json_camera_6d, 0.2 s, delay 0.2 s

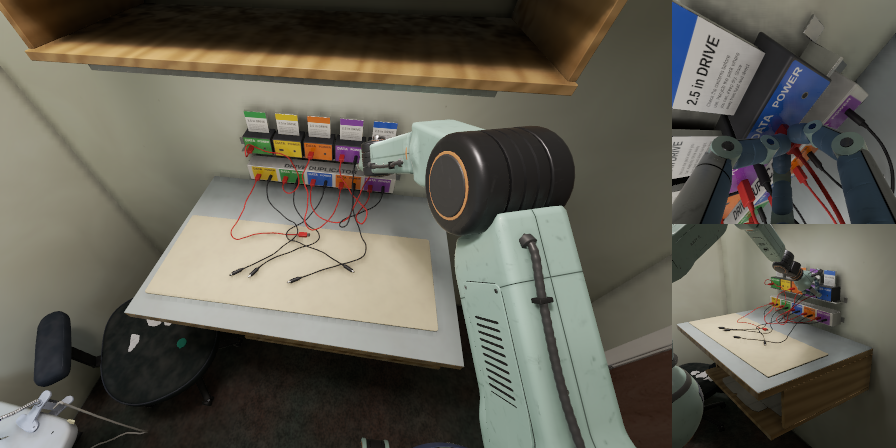R 115 -197 854, 9 -21 97, -6 97 22, 3, tips 0 -2 140, 13 5 145, -12 4 144. Base. Head 8 50. Camera 1555, 0 -65 -76
{"arm": {"position": [0.115, -0.197, 0.854], "rotation": [0.994, 0.079, -0.071, -0.062, 0.974, 0.219], "gripper": 0.003, "thumb": [0.000, -0.002, 0.140], "index": [0.013, 0.005, 0.145], "middle": [-0.012, 0.004, 0.144]}, "base": [0.000, 0.000, 0.000], "head": [0.141, 0.871]}

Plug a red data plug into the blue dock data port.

{"arm": {"position": [0.116, -0.198, 0.856], "rotation": [0.994, 0.078, -0.071, -0.061, 0.974, 0.216], "gripper": 0.007, "thumb": [0.000, -0.001, 0.139], "index": [-0.016, -0.004, 0.126], "middle": [0.017, -0.002, 0.125]}, "base": [0.000, 0.000, 0.000], "head": [0.141, 0.872]}
